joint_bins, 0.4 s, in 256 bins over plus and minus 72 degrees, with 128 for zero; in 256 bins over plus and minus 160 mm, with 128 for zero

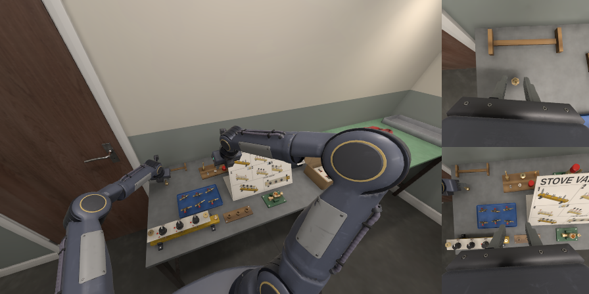R joints -10 13 2 105 -32 46 26, 497 -200 312, 39 1 -92, 1 -100 0, 42. L joints 6 78 32 50 -69 45 28, 741 99 64, 44 -7 -90, -17 -99 0, 35. Torso joints 572. Base. Head -20 39. Camera 55 -30 798, 73 -27 -63, -34 -94 0

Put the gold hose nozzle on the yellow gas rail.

128 128 128 128 128 128 128 98 128 129 127 127 128 127 128 81 128 128 128 128 128 128
